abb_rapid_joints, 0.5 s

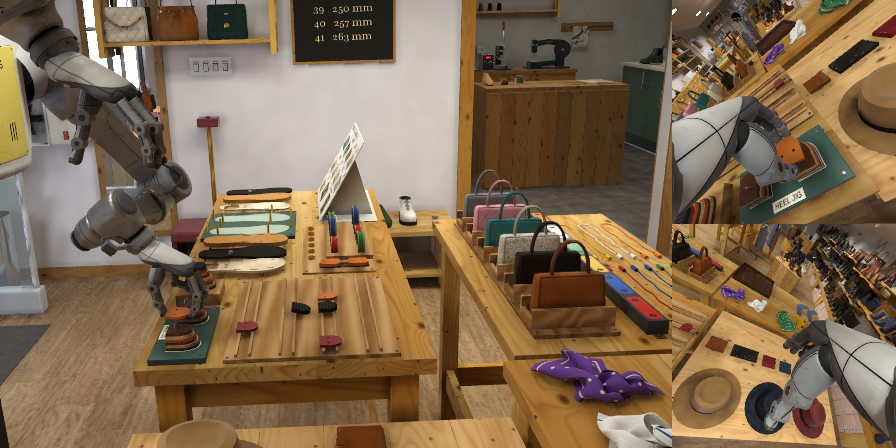R joints 59 69 -25 122 -111 99 -124, 528 -241 1337, 0 0 -100, 100 0 0, 104, tips 9 -10 133, 25 112 135, 7 113 135, -11 113 131. L joints 27 32 -81 124 -5 -103 102, 430 85 951, 0 0 -100, -96 -27 0, 42, tips 14 -21 134, 25 -79 136, 6 -79 135, -11 -47 60. Torso joints 933. Base. Camera 1045 -1108 1521, -22 93 -29, 97 22 -3
T_ROB_R: MoveAbsJ [58.8,68.9,-25.2,122.5,-110.8,98.9,-124.4], vmax, fine, tool0;
T_ROB_R: g_MoveTo 103.7;
T_ROB_R: Set_thumb [8.8,-10.0,133.1];
T_ROB_R: Set_index [24.9,112.2,134.9];
T_ROB_R: Set_middle [6.5,112.7,135.3];
T_ROB_R: Set_ring [-11.4,113.1,131.3];
T_ROB_L: MoveAbsJ [27.5,32.3,-80.7,123.8,-5.1,-102.9,101.9], vmax, fine, tool0;
T_ROB_L: g_MoveTo 42.4;
T_ROB_L: Set_thumb [13.7,-20.6,133.9];
T_ROB_L: Set_index [25.5,-79.2,135.6];
T_ROB_L: Set_middle [6.4,-79.1,135.3];
T_ROB_L: Set_ring [-10.7,-46.9,60.3];
Set_torso [932.8];
Set_base [0.0,0.0,0.0];

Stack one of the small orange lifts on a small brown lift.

T_ROB_R: MoveAbsJ [58.8,68.9,-25.1,122.4,-110.7,98.9,-124.4], vmax, fine, tool0;
T_ROB_L: MoveAbsJ [27.2,32.0,-81.2,122.7,-5.5,-101.6,102.1], vmax, fine, tool0;
T_ROB_L: g_MoveTo 27.5;
T_ROB_L: Set_thumb [14.4,-30.0,132.5];
T_ROB_L: Set_index [24.9,-73.6,135.1];
T_ROB_L: Set_middle [6.4,-74.9,133.9];
T_ROB_L: Set_ring [-10.6,-47.0,60.3];
Set_torso [932.0];
Set_base [0.1,-0.2,0.0];
